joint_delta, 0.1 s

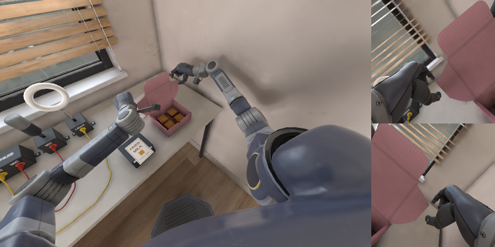R joints 38 61 -49 52 96 -49 -58, 722 -234 165, 42 34 -84, 65 53 55, 23, tips 15 20 124, 15 73 125, 6 44 74, -10 40 66, -21 39 60. L joints 20 57 -80 96 -9 -79 74, 609 41 165, 54 5 -84, -84 -8 -54, 23, tips 15 -20 124, 15 -73 125, 6 -43 74, -10 -40 66, -21 -39 60. Torso joints 604. Base. Camera 103 -30 606, 55 -23 -80, -39 -92 0

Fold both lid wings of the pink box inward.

R502499499504498500503501t500500500i500500500m500500500r500500500l500500500 L500500500501500500500499t500500500m500500500r500500499l500500499 B500500500
